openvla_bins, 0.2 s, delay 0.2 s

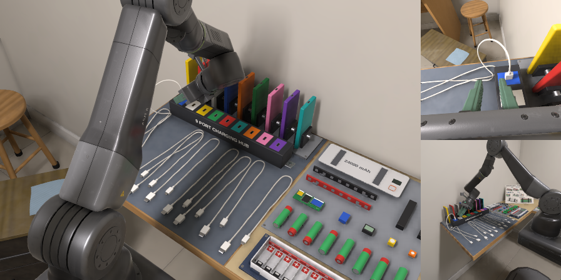R -84 -128 1233, -57 21 80, 63 -52 58, 27. Base. Camera 836, -2 -74 -67

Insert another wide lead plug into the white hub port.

110 138 110 75 156 133 62 128 128 128
